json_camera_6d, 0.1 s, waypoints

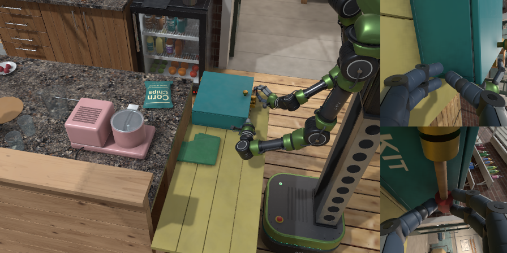R 387 -207 2149, -68 -56 47, 3 -66 -75, 16, tips 0 -16 145, 12 19 147, -12 15 146. L 286 -2 1958, 2 -21 98, 32 -93 -20, 2, tips 0 10 146, 12 -9 147, -12 -9 146. Base. Camera 1472, -1 -70 -72
{"right": {"position": [0.387, -0.207, 2.149], "rotation": [-0.729, 0.495, -0.473, 0.033, -0.664, -0.747], "gripper": 0.016, "thumb": [0.000, -0.016, 0.145], "index": [0.012, 0.019, 0.147], "middle": [-0.012, 0.015, 0.146]}, "left": {"position": [0.286, -0.002, 1.958], "rotation": [-0.947, -0.318, -0.047, 0.321, -0.925, -0.203], "gripper": 0.002, "thumb": [0.000, 0.010, 0.146], "index": [0.012, -0.009, 0.147], "middle": [-0.012, -0.009, 0.146]}, "base": [0.000, 0.000, 0.000]}

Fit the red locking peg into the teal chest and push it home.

{"right": {"position": [0.384, -0.200, 2.141], "rotation": [-0.727, 0.497, -0.474, 0.033, -0.664, -0.747], "gripper": 0.001, "thumb": [0.000, 0.008, 0.133], "index": [0.012, -0.008, 0.134], "middle": [-0.012, -0.004, 0.137]}, "left": {"position": [0.286, -0.002, 1.959], "rotation": [-0.947, -0.318, -0.047, 0.321, -0.925, -0.203], "gripper": 0.002, "thumb": [0.000, 0.011, 0.146], "index": [0.012, -0.009, 0.147], "middle": [-0.012, -0.009, 0.147]}, "base": [0.000, 0.000, 0.000]}
